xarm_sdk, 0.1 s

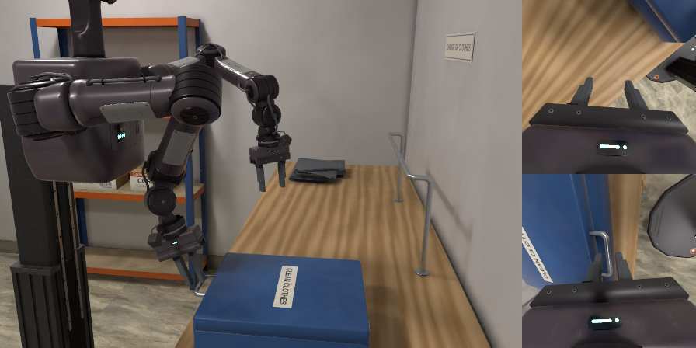R 305 -44 133, 37 1 -93, -93 -3 -37, 23. L 434 304 272, 9 0 -100, -78 -62 -7, 56. Base. Camera 653 -1043 674, -18 95 -26, 98 18 0
right.set_servo_cartesian([305.0, -44.4, 133.2, -158.2, 0.0, -88.4])
right.set_gripper_position(178)
left.set_servo_cartesian([433.9, 304.0, 272.2, -176.1, -3.2, -51.5])
left.set_gripper_position(434)
base.move(0.0, 0.0, 0.0)

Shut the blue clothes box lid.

right.set_servo_cartesian([299.4, -46.0, 151.4, -158.4, 0.1, -88.6])
